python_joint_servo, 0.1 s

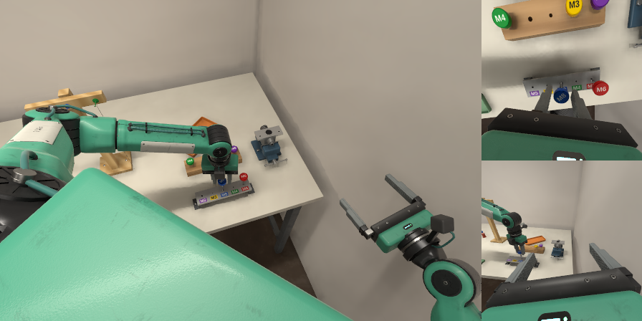R joints -4 21 -17 123 62 -39 128, 505 -70 340, 60 78 -16, 79 -57 23, 110. L joints 39 55 -73 101 56 -71 -103, 481 324 102, 0 0 -100, 49 -87 0, 39. Torso joints 872. Camera 117 38 853, 51 29 -81, 50 -86 0
right.servo_j([-0.076, 0.366, -0.298, 2.155, 1.076, -0.680, 2.234])
right.gripper.move(0.110)
left.servo_j([0.685, 0.954, -1.274, 1.755, 0.986, -1.233, -1.802])
left.gripper.move(0.039)
torso.move(0.872)

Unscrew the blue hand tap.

right.servo_j([-0.077, 0.366, -0.298, 2.154, 1.077, -0.679, 2.231])
left.servo_j([0.740, 0.962, -1.350, 1.754, 1.006, -1.202, -2.241])
